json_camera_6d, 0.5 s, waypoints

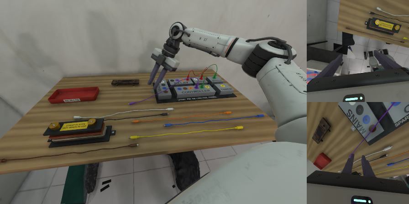R -4 -93 580, -41 73 55, 69 64 -33, 30. L -449 75 146, 0 75 66, 88 -32 36, 128. Base. Head -29 42. Camera 440, 0 -75 -66
{"right": {"position": [-0.004, -0.093, 0.580], "rotation": [0.593, -0.247, 0.767, 0.693, 0.641, -0.330], "gripper": 0.030}, "left": {"position": [-0.449, 0.075, 0.146], "rotation": [-0.478, -0.583, 0.657, 0.878, -0.317, 0.358], "gripper": 0.128}, "base": [0.000, 0.000, 0.000], "head": [-0.498, 0.726]}

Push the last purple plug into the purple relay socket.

{"right": {"position": [-0.086, -0.069, 0.584], "rotation": [0.636, 0.183, 0.750, 0.519, 0.618, -0.591], "gripper": 0.030}, "left": {"position": [-0.449, 0.075, 0.146], "rotation": [-0.478, -0.583, 0.657, 0.878, -0.317, 0.358], "gripper": 0.128}, "base": [0.000, 0.000, 0.000], "head": [-0.498, 0.726]}
